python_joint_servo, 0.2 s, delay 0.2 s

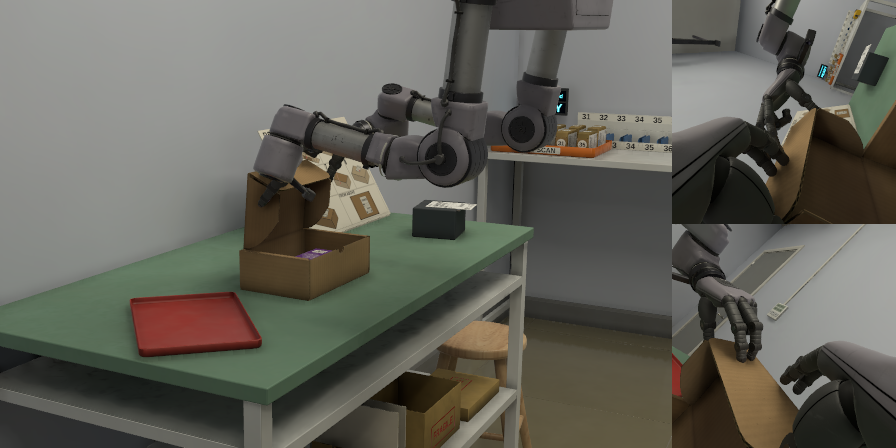R joints 4 1 99 68 -60 -74, 523 -77 1069, 43 49 -76, 36 67 64, 94, tips 15 -9 124, 25 101 125, 5 100 125, -11 40 66, -27 38 59. L joints 0 -1 101 69 -60 -103, 507 73 1059, 65 -39 -65, -4 84 -54, 79, tips 14 2 124, 25 -93 125, 5 -91 125, -11 -40 62, -27 -38 57. Torso joints 689. Base. Camera -538 1656 1379, 49 -85 -21, -87 -50 0
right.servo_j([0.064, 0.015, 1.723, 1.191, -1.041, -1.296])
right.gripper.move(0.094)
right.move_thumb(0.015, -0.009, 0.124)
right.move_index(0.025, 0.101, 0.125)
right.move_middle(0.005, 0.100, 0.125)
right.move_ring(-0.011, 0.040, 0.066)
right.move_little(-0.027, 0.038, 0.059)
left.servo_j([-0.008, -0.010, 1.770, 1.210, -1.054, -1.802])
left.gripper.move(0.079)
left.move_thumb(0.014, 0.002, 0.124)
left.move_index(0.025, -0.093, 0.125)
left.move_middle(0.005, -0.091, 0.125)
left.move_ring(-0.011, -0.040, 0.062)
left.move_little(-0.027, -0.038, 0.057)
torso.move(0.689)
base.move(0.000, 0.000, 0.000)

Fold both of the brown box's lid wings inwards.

right.servo_j([0.104, -0.034, 1.721, 1.000, -1.074, -0.996])
right.gripper.move(0.096)
right.move_thumb(0.017, -0.011, 0.124)
right.move_index(0.026, 0.104, 0.125)
right.move_middle(0.005, 0.105, 0.125)
left.servo_j([-0.010, -0.011, 1.773, 1.212, -1.061, -1.814])
left.gripper.move(0.065)
left.move_thumb(0.015, -0.001, 0.124)
left.move_index(0.025, -0.092, 0.126)
left.move_middle(0.005, -0.090, 0.125)
left.move_ring(-0.011, -0.041, 0.064)
left.move_little(-0.027, -0.038, 0.058)
